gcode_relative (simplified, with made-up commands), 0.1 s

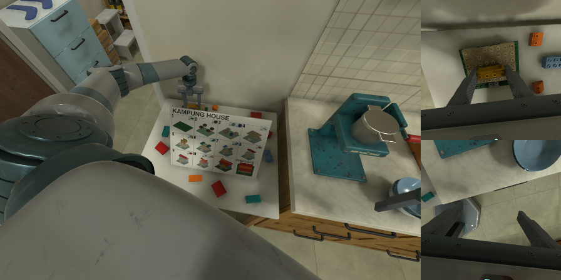R 443 -360 311, 0 0 -100, 0 -100 0, 128. L 618 502 66, 0 0 -100, 49 -87 0, 63. Base. Head 34 58. Camera 112 38 800, 43 30 -85, 56 -83 0

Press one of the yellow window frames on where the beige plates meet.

T2 G91 G1 X0.3 Y-0.3 Z-2.5 A0.0 B0.0 C0.0 S52.9
